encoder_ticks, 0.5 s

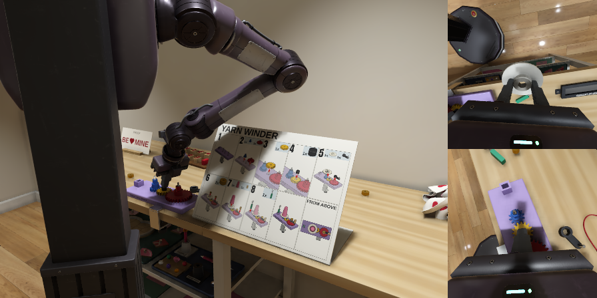R joints 38 62 -98 122 -5 -45 -108, 338 -133 62, 43 24 -87, 49 -87 0, 0. L joints 95 33 -124 98 -59 0 -85, 458 161 134, 1 0 -100, 86 51 1, 38. Torso joints 853. Base. Camera -716 -160 482, 95 -16 -28, -17 -99 -2
2482,2755,935,3434,1992,1536,824,0,3129,2418,641,3164,1379,2044,1082,38,853,0,0,2048

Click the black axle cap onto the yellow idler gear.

2494,2767,956,3457,1928,1526,864,0,3123,2399,652,3172,1383,2041,1083,28,852,0,0,2048
